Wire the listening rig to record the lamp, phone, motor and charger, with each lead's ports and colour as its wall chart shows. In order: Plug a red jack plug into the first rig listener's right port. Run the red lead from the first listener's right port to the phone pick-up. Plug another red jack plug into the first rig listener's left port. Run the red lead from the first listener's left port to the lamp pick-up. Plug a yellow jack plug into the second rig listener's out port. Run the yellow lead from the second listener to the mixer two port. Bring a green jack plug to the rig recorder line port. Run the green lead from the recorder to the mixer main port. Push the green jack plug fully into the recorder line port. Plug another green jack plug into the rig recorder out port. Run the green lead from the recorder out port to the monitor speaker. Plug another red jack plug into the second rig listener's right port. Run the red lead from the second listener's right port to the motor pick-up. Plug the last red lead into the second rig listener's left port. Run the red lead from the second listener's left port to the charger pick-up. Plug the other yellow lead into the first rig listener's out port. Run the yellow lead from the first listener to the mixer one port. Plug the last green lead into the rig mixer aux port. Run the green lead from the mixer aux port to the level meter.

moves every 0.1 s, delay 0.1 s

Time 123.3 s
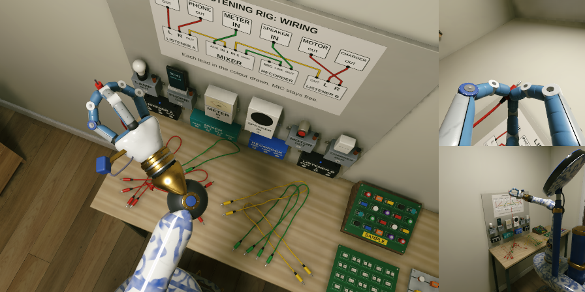C568 R451640335441462571579454541004t500488633i504502627m489508633e456687219

hold
hold
hold
hold
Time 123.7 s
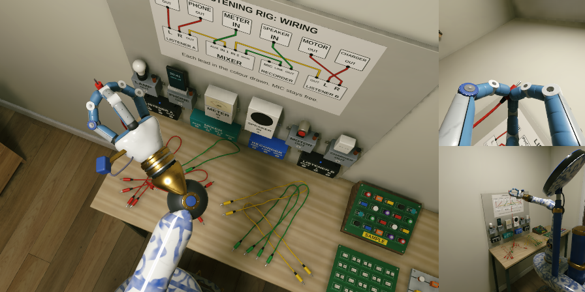C568 R452640335441462571579454541005t500488633i505502627m489508633e456687219

hold
hold
R500478500
R500467500
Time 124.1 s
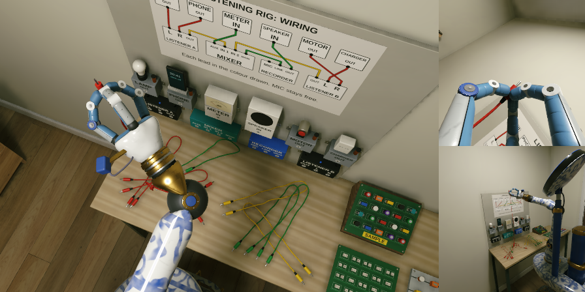C568 R451638335441462571579454541005t500488633i504502627m489508633e456687219

R500517501
R500561500500500500500e488503486
R500508499
R500439500i502501502m508490491
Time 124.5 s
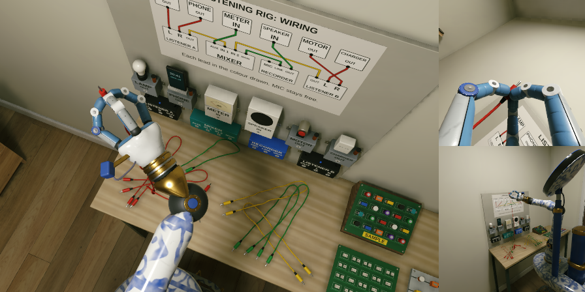C568 R451646335441462571579454541005t500488633i505502627m489508633e455687218

R501480500
R501557500
R499527499t500509494i500500502m509489491
R499446500t500509493i499499501m509489490
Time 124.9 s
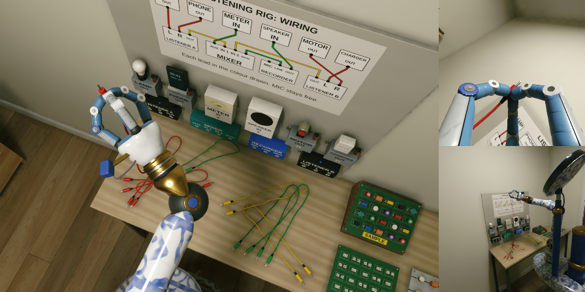C568 R452646335441462571579454541005t500488633i506503627m489508632e455687218

R500467501
R501548500
R500539499t500507494i502501502m507490492
R500458500t500508494i501500502m508490491
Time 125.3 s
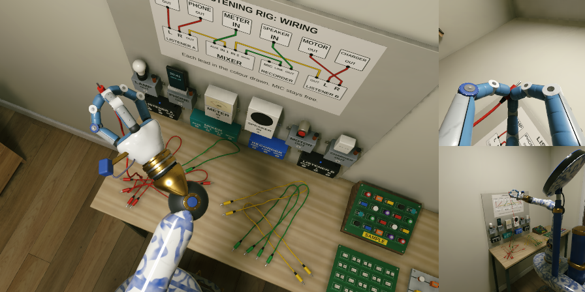C568 R451646335441462571579454541005t500488633i505503627m489508633e456687218

R500439501t500507495i502501503m507490492
R501486499m507491493
R500517499t500508494i500500501m508490492
R500513499t500508495i501500502m507491493
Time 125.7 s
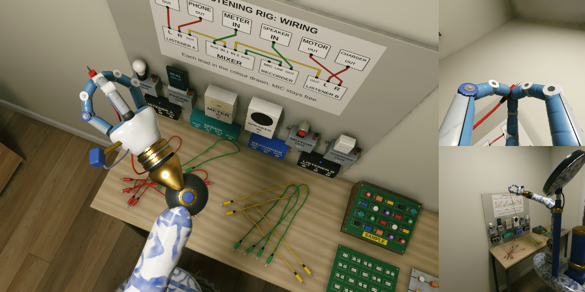C568 R451633335440463571578454541006t500488633i506503628m489508633e458687222

Ri500500501m508491492
Rt500507495i501500502m507491493
R500500500t500506495i502501502m506492493
hold
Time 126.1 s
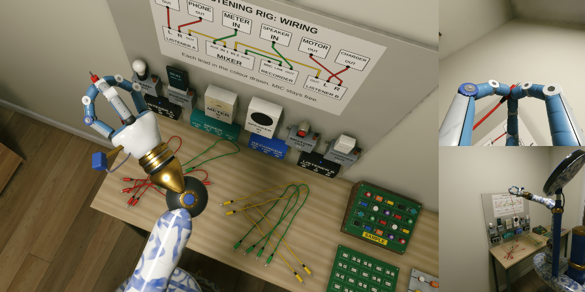C568 R451634335441462571579454541006t500488633i506503628m489508633e457687220

Rm506492494
Rt500507495i501500501
Ri499499500m507492493
Rt500508495m507491493
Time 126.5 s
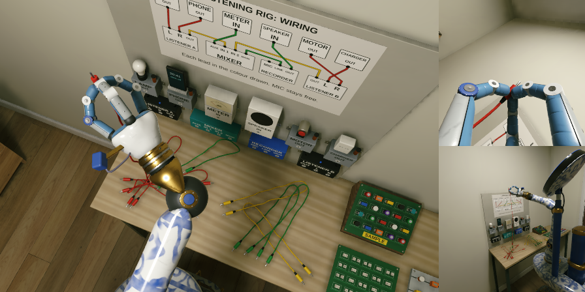C568 R451635335441462571579454541007t500488633i507504629m489508633e457687220

Ri498499499
hold
hold
hold
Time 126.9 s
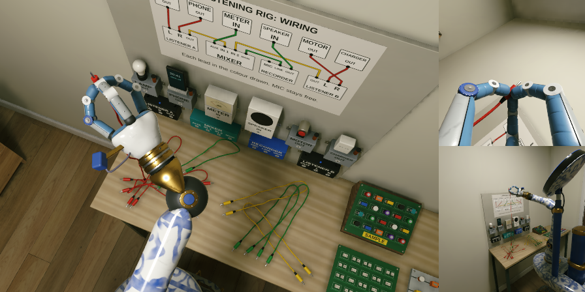C568 R451635335441462571579454541006t500488633i507503628m489508633e457687220

hold
hold
Rt500507495m507492493
Ri500500501m506492494
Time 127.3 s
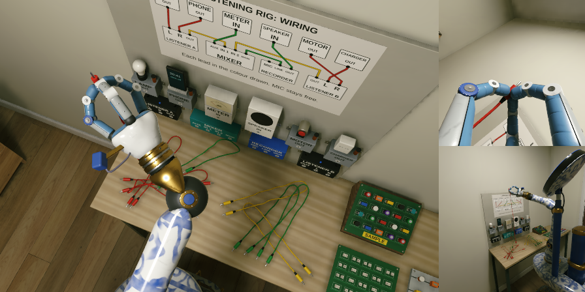C568 R451635335441462571579454541006t500488633i506503628m489508633e457687220

hold
hold
hold
hold
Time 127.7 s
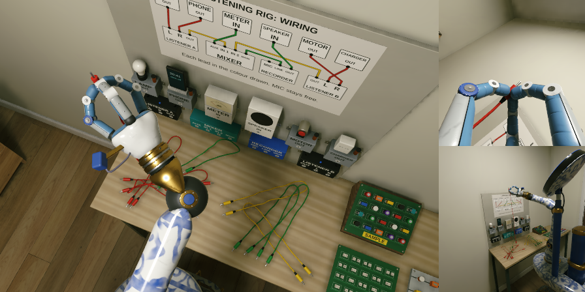C568 R451635335441462571579454541006t500488633i506503628m489508633e457687220

hold
Rm506493494
hold
hold
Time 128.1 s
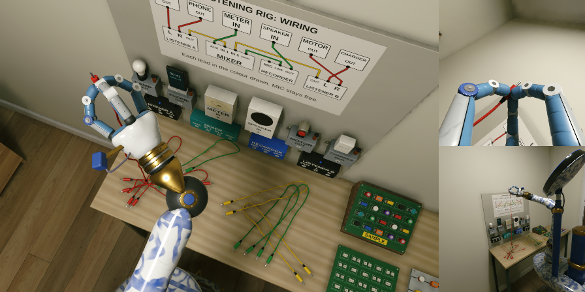C568 R451635335441462571579454541006t500488633i506503628m489508633e457687220

Rt500506496
hold
hold
hold
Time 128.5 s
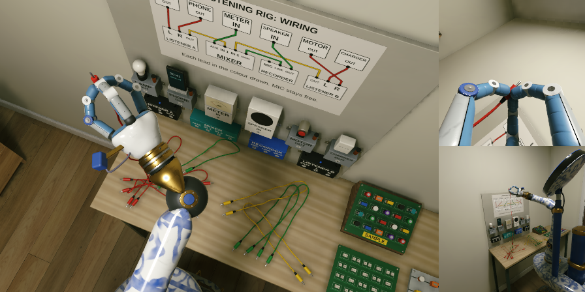C568 R451635335441462571579454541006t500488633i506503628m489508633e457687220

hold
hold
hold
hold
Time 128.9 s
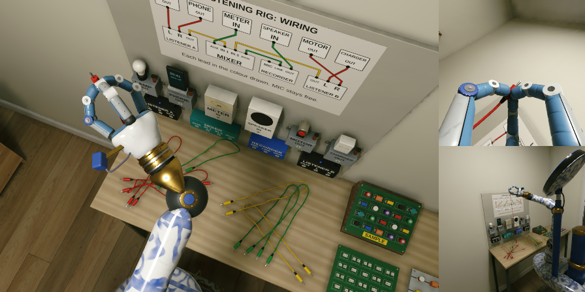C568 R451635335441462571579454541006t500488633i506503628m489508633e457687220

hold
hold
hold
hold
